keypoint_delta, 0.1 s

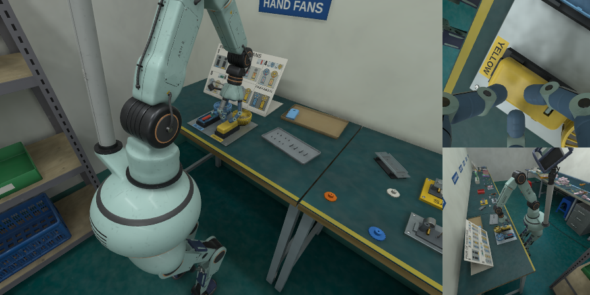R 22 494 808, -19 96 -20, 66 28 70, 20, tips 0 -18 145, 15 8 145, -15 9 145. Base. Camera 572, 0 63 78, 100 0 0

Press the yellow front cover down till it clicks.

R496499496524511525498498498t500518491i479488486m521488487 B500500500
